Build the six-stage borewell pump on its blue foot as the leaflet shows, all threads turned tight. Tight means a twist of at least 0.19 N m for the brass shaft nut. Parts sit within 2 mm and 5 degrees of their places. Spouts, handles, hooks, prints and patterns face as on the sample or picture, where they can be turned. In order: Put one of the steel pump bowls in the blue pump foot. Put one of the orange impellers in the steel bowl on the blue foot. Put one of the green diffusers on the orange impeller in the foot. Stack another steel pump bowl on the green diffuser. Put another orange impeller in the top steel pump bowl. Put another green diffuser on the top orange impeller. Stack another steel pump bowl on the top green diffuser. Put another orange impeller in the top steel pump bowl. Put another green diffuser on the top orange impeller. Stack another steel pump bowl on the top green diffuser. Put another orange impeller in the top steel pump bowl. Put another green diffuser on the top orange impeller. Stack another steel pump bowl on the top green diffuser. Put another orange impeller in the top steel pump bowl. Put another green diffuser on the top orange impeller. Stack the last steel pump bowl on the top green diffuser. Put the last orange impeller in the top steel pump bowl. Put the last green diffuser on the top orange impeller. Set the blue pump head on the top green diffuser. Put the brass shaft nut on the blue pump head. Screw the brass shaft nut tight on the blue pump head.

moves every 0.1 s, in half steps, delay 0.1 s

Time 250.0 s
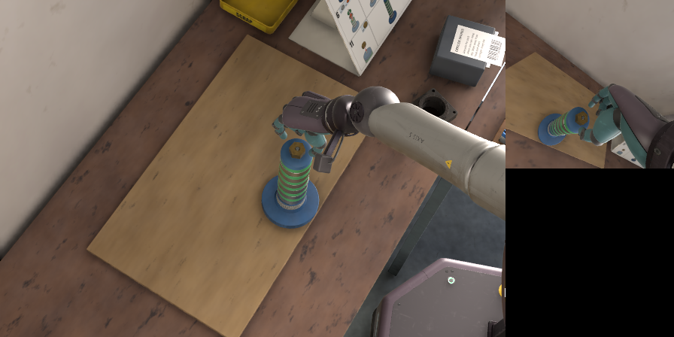C565 R526804402500600501416500555030t515516624i515578625m506543574r490540566l478539559e595704330

R503502501498502501500t500504500i500496500
R503514501498512501500
R502526499500522500500t500504500i500496500
R500528500500520500500t500504500i500496500
R500520500i500496500
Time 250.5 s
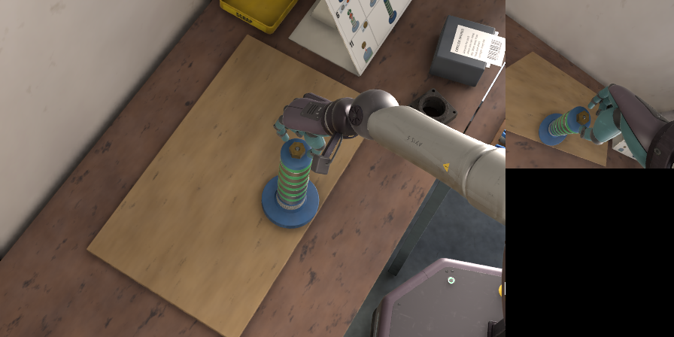C565 R526806402500600500420500559024t515519624i515574625m506543574r490540566l478539559e593706329

Rt500503500i500496500
Rt500503500i500496500
Rt500503500i500496500
Rt500504500i500496500
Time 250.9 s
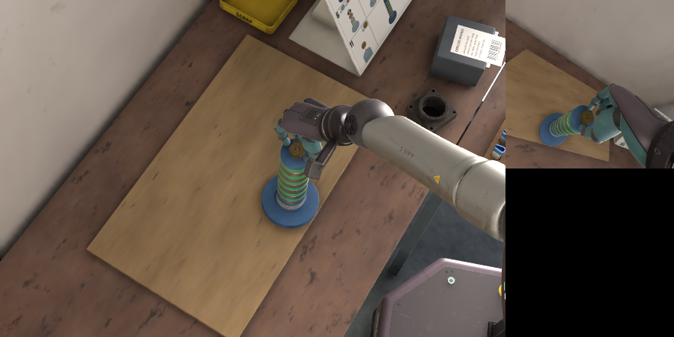C565 R526809402500600500423500563019t515523624i515570625m506543574r490540566l478539559e591708327

Rt500504500i500496500
Rt500504500i500496500
Rt500499500i500496500
Ri500496500
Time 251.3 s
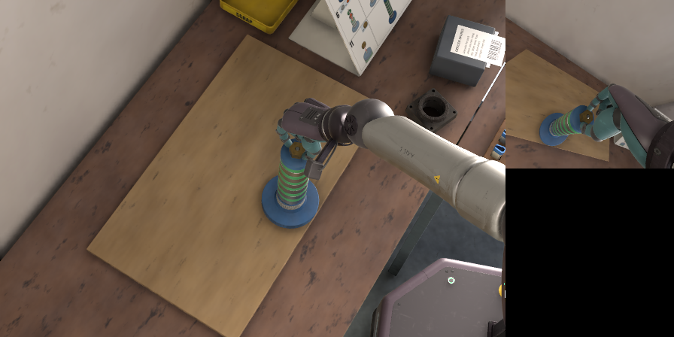C565 R526809402500600500423500563013t515526624i515566625m507543574r490540566l478539559e591708327

Rt501511497i502490497m500500499r500500499
Rt502525493i504478492m500500497r500500497l501501498
R504500502500508500500t504535486i506468485
R503502501500520500500m500500497r500500497l501501497
R503504501500534500500t504534486i506468484m500500497r500500497
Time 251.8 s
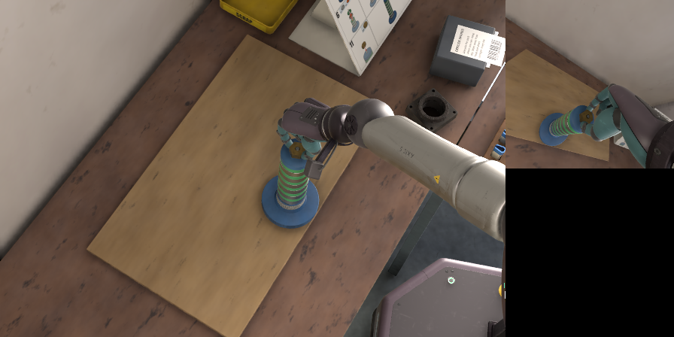C565 R526809402500600500423500564010t515528624i516563625m507543571r490541564l479540557e591708326

R503506501500540500500m500500497l500500498
R504506502500538500500i506469485m500500497r500500497l500500498
R504506502500526500500
Rt510534486m500500497r500500497l500501498
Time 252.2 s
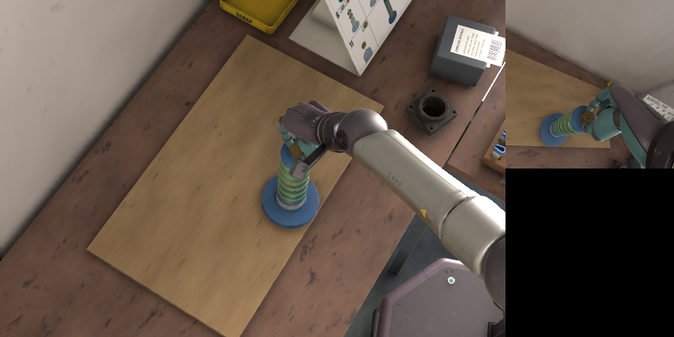C565 R526809402500600500437500578010t511528624i516562625m507544568r490540561l479540555e586718315

hold
Rt512534486m500500497r500501497l500501498
hold
hold
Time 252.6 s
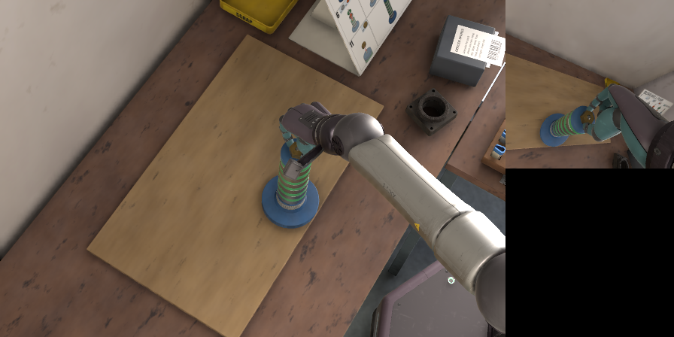C565 R525809402499600500442500581010t510528624i515562625m507544564r490541558l479541552e585721312

R507506503499514498500t513534486i506470486m500501499r499501499l500501499
R496472498488530510500
R499488498494528506500
R503504501503516498500
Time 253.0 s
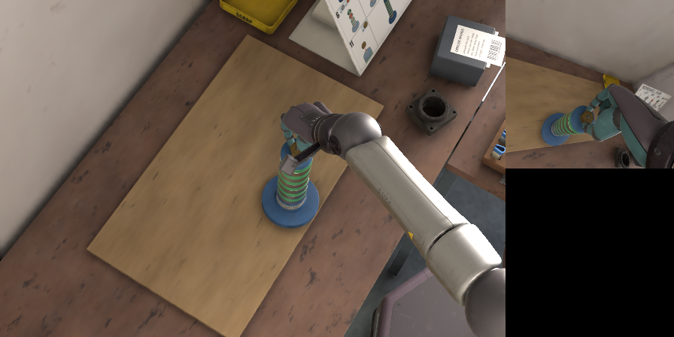C565 R526808402498600497450502586010t510528624i516562625m507544563r490542556l478542551e583727308

R506508501t514535485r500501499
R507508503504502495500
hold
R504506502
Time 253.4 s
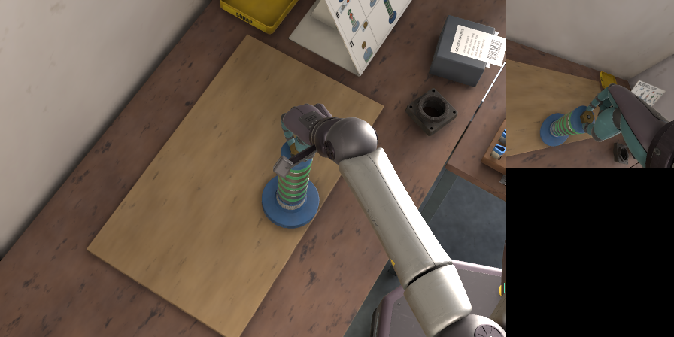C565 R526809402499600500453500588010t510528624i516562625m507545563r490543556l478542551e577748299

Rt514535485
hold
Rt515535484
Rt509520494i502483494e483580489
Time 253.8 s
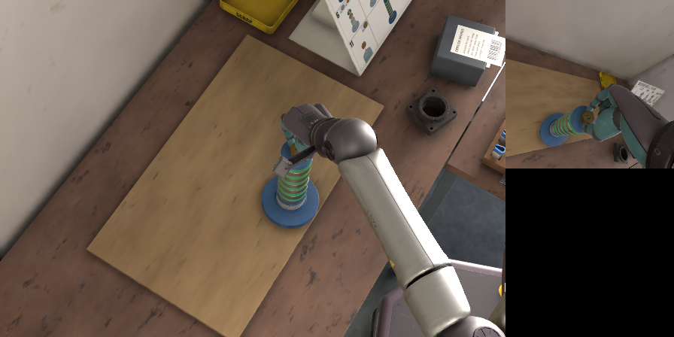C565 R526809402500600500453500588010t511528624i516562625m507545563r490543556l478542551e577749299

R504504502t501502500i500498500
Rt500498500i500502500
Rt500497500i500504500
Rt502491500i500510500m500499502r500499502l500499501
